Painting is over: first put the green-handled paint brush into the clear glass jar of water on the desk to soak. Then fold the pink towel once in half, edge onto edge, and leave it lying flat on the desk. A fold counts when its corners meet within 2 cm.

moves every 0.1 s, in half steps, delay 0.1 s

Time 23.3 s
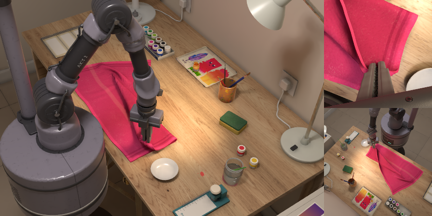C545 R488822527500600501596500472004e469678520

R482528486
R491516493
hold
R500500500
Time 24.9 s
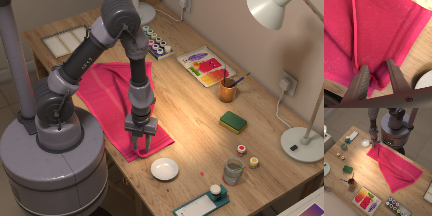C545 R485827525500600501597500475034e472680520

R499438538
R501436561
R502448583
R500464599
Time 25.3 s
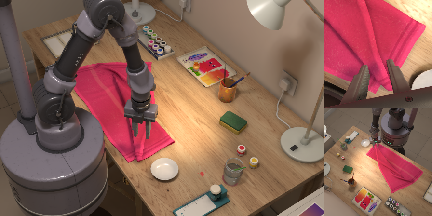C545 R486813535501600500597499475034e456671523

R501480607
R501490609
R500496611
R500500611
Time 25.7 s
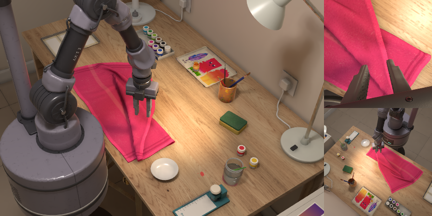C545 R486809558501600499597499475034e454673534

R500500611
R500498611504502500500
R502498611506506497500
R502500613513512492500
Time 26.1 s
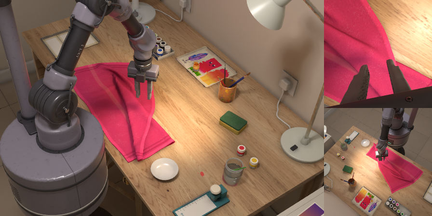C545 R487809581501600500597499474034e453679545

R504500615520518486500
R506500616524522483500
R506504616526522483500
R504508615526522485500
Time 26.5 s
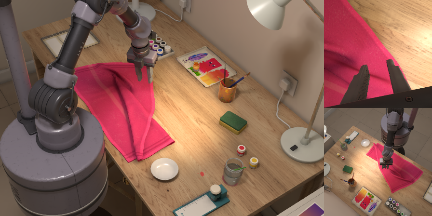C545 R488809606513599511591493460034e450683554

R504516613526522485500
R504522611528522485500
R504528611530522488500
R505532607530522488500
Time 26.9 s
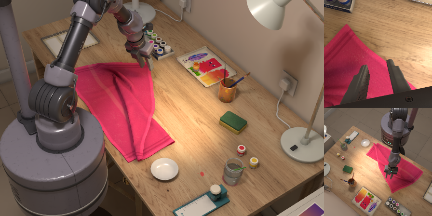C545 R490813630526593525582492444034e447693565

R504534599528520489500
R501532589527516491500
R503526573523512493500
R501520557519508494500
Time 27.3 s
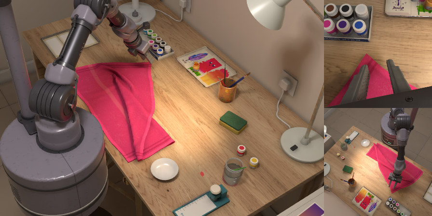C545 R490819647536586535574496433034e446702573

R502510534
R500502514504502499500
hold
hold
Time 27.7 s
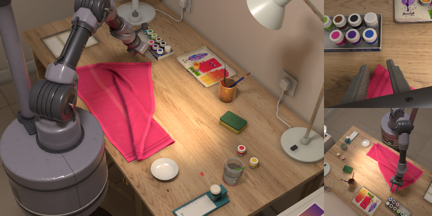C545 R491822655540582540571500429034e445708576

R502516502
R504532500
R504534500
R502526500
